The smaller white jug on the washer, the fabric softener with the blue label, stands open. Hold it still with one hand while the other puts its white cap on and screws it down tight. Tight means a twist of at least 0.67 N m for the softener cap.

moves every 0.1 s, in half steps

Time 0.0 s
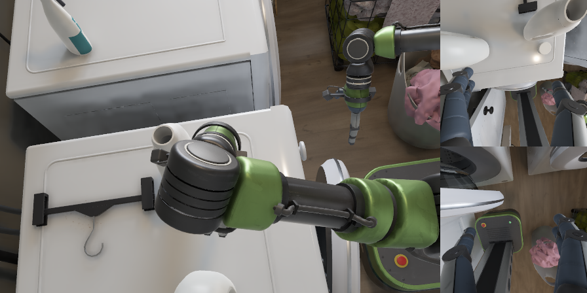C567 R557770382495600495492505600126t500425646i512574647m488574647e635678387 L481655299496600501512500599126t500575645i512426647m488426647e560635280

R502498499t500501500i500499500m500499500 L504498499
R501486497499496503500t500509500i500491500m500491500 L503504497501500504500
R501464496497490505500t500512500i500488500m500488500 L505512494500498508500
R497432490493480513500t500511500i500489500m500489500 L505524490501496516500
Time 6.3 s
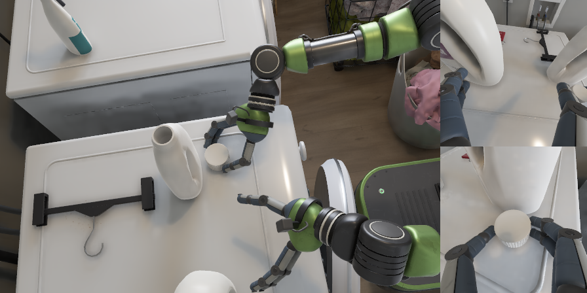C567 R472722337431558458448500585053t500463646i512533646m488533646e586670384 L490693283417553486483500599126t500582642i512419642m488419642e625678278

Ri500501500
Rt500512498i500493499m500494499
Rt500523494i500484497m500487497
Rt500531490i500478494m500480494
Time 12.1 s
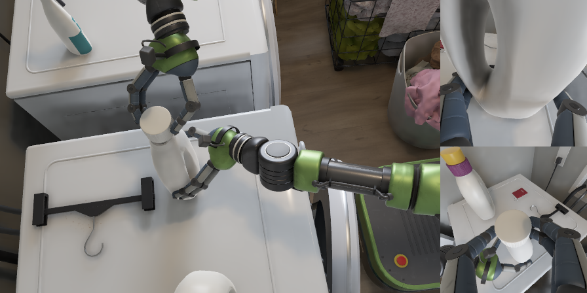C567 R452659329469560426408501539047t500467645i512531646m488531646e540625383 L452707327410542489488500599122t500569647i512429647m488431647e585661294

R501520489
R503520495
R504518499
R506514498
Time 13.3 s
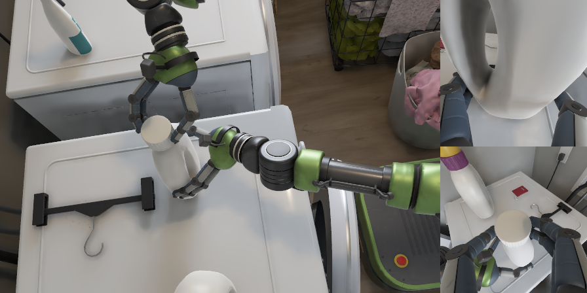C567 R452664328469560426408500539047t500467645i512531646m488531646e539621382 L452707327410542489488500599122t500570646i512430647m488432647e585661294

R507496496
hold
hold
hold
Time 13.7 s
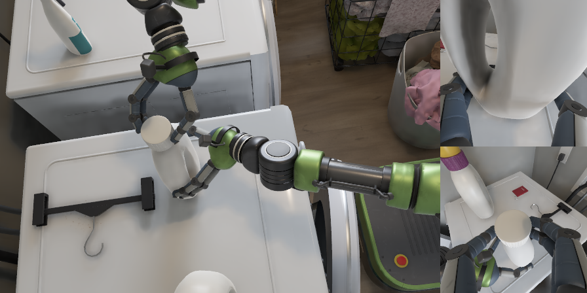C567 R452664328469560426408500539047t500467645i512531646m488531646e539621382 L452707327410542489488500599122t500570646i512430647m488432647e585661294

hold
R508498498501504502500
R508500498501512502500
R509504495500524500500
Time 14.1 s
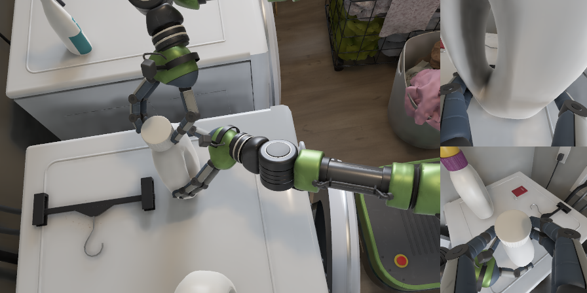C567 R452664328468560427409500540047t500467645i512531646m488531646e541625382 L452707327410542489488500599122t500570646i512430647m488432647e585661294

R509504495500536500500
R511504494500546500500
R510502493498550501500
R510504493498552501500
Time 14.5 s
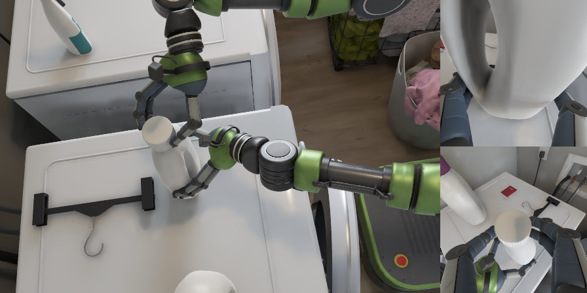C567 R452665328455561435417500556047t500467645i512531646m488531646e551641382 L452707327410542489488500599122t500570646i512430647m488432647e585661294

R510504491498552501500
R508504491498552501500 L503500497
R508504491500554500500
R505504490499554498500
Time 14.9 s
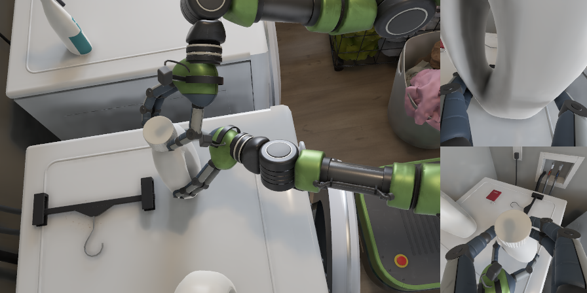C567 R453665328436560452439499580047t500467645i512531646m488531646e561653380 L452707327410542489488500599122t500570646i512430647m488432647e585661294

R505504490499554498500
R505504490498552501500t500526493m500476492
R505504490498552501500
R503504491498552501500
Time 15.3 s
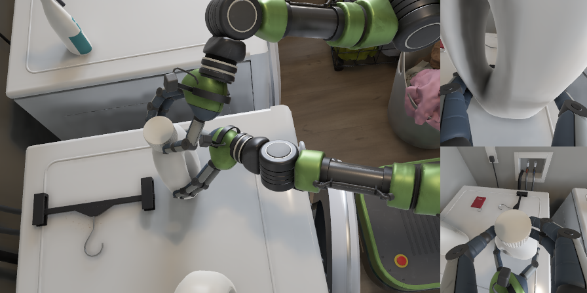C567 R453665327425560472465500594047t500466645i512531646m488531646e569659376 L452707327410542489488500599122t500570646i512430647m488432647e585661294

R503504489500552500500
R503504489500554500500
R503502489500554500500
R503504489500554500500
